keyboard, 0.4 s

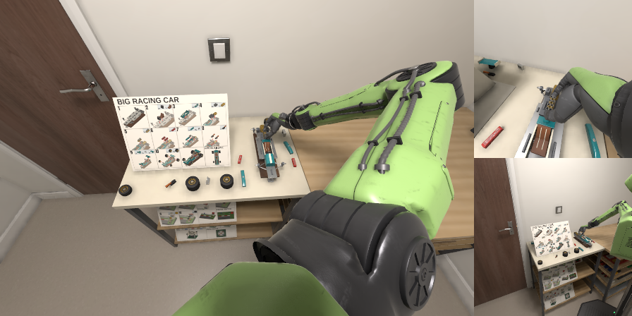R 129 548 573, -48 88 -2, -4 0 100, 20, tips 16 23 124, 15 70 125, 6 45 63, -10 43 56. Base. Head -38 52. Camera 634, 0 79 62, 100 0 0

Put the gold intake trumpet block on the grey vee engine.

> x1 thumb 0 -14 3 index -2 12 3
